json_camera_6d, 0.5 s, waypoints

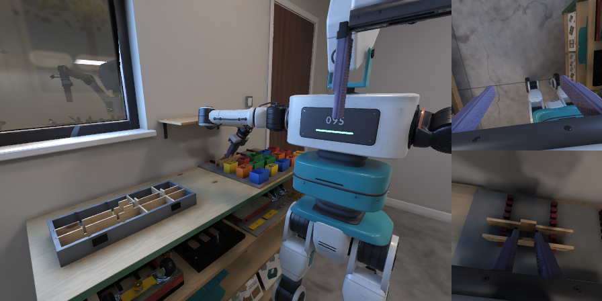R 24 28 1321, -40 70 60, 70 -20 69, 31. L 236 -53 295, 2 97 26, -73 -17 67, 128. Base. Camera 443, -2 -97 -26
{"right": {"position": [0.024, 0.028, 1.321], "rotation": [-0.597, -0.691, 0.408, 0.698, -0.196, 0.689], "gripper": 0.031}, "left": {"position": [0.236, -0.053, 0.295], "rotation": [-0.687, 0.201, -0.698, -0.726, -0.166, 0.667], "gripper": 0.128}, "base": [0.000, 0.000, 0.000]}

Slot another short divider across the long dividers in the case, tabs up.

{"right": {"position": [0.040, -0.032, 1.273], "rotation": [-0.609, -0.688, 0.395, 0.684, -0.203, 0.701], "gripper": 0.020}, "left": {"position": [0.236, -0.053, 0.295], "rotation": [-0.687, 0.201, -0.698, -0.726, -0.166, 0.667], "gripper": 0.128}, "base": [0.000, 0.000, 0.000]}
